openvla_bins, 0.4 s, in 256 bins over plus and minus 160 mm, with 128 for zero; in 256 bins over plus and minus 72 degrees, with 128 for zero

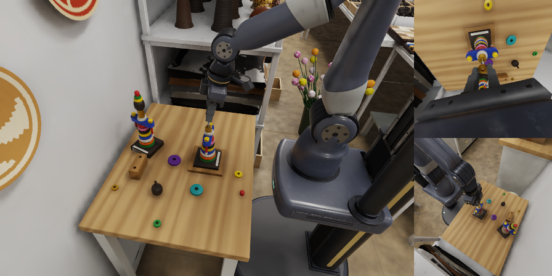R 8 -72 752, -19 71 67, -2 68 -73, 20. Base. Camera 677, 2 -73 -68

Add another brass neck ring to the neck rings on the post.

128 134 133 128 128 128 27 128 128 128
